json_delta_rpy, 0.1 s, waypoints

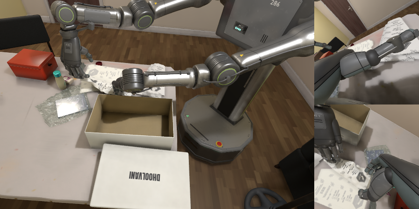R 791 -385 845, -44 -25 -87, 67 55 -50, 61, tips 18 16 148, 25 95 149, 5 96 149, -15 96 145, -33 98 130. L 698 -191 746, 2 -5 -100, 26 97 -4, 83, tips 146 -24 50, 25 -124 148, 5 -125 149, -15 -125 145, -32 -83 130. Camera 997 336 1367, -46 -49 -74, -78 62 7

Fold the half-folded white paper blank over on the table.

{"right": {"position": {"x": 0.9, "y": -1.0, "z": 0.1}, "rotation": {"roll": -0.2, "pitch": -0.2, "yaw": 0.0}, "grip": 0.53, "thumb": {"thumb_x": 0.1, "thumb_y": -0.2, "thumb_z": 0.0}, "index": {"index_x": 0.0, "index_y": 0.2, "index_z": 0.0}, "middle": {"middle_x": 0.0, "middle_y": 0.1, "middle_z": 0.0}, "ring": {"ring_x": 0.0, "ring_y": 0.2, "ring_z": 0.0}, "little": {"little_x": 0.1, "little_y": -0.1, "little_z": -0.1}}, "left": {"position": {"x": 1.4, "y": -1.5, "z": -15.2}, "rotation": {"roll": 0.5, "pitch": -0.4, "yaw": 0.0}, "grip": 0.73, "index": {"index_x": 0.1, "index_y": 0.4, "index_z": 0.1}, "middle": {"middle_x": -0.1, "middle_y": 0.3, "middle_z": 0.1}, "ring": {"ring_x": -0.1, "ring_y": 0.1, "ring_z": 0.0}, "little": {"little_x": 2.1, "little_y": 0.5, "little_z": -1.0}}}
